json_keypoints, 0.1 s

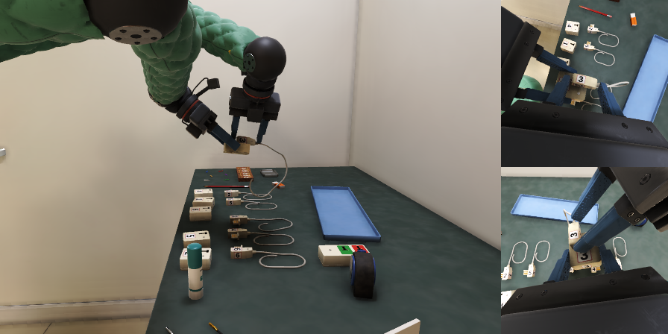R 781 196 220, 74 -15 -66, -1 -98 22, 49. L 816 197 244, -9 55 -83, 99 -3 -13, 54. Camera 675 -650 359, 17 96 -22, 98 -17 0
{"right": {"points": [692.4, 214.4, 299.1, 781.3, 229.9, 212.8, 780.9, 162.4, 228.0]}, "left": {"points": [827.0, 130.8, 343.9, 853.0, 195.9, 239.8, 780.0, 198.2, 249.1]}}

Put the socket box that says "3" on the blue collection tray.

{"right": {"points": [692.3, 214.4, 298.8, 781.2, 225.0, 213.6, 780.9, 167.3, 226.6]}, "left": {"points": [828.0, 126.5, 350.3, 857.3, 191.2, 245.5, 777.4, 193.8, 255.7]}}
